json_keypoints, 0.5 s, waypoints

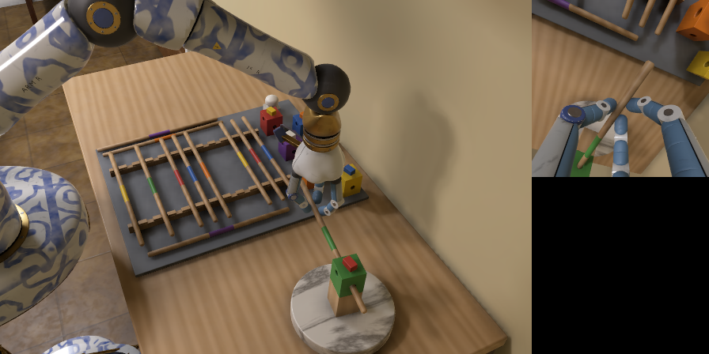R 619 -134 116, 0 0 -100, 99 -13 0, 15, tips 0 -14 148, 14 9 146, -14 9 147. Base. Camera 272 -706 807, 29 67 -68, 92 -40 0
{"arm": {"points": [618.4, -134.5, 235.8, 601.0, -131.7, 115.8, 636.1, -136.3, 115.8], "thumb": [0.0, -14.1, 147.5], "index": [13.8, 9.1, 146.4], "middle": [-13.8, 9.2, 146.8]}, "base": [0.0, 0.0, 0.000]}

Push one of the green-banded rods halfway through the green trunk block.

{"arm": {"points": [613.2, -179.5, 235.5, 597.2, -176.9, 115.6, 629.3, -181.1, 115.5], "thumb": [0.0, -11.7, 146.5], "index": [13.5, 7.8, 146.0], "middle": [-13.5, 7.8, 146.3]}, "base": [0.1, -0.2, 0.000]}
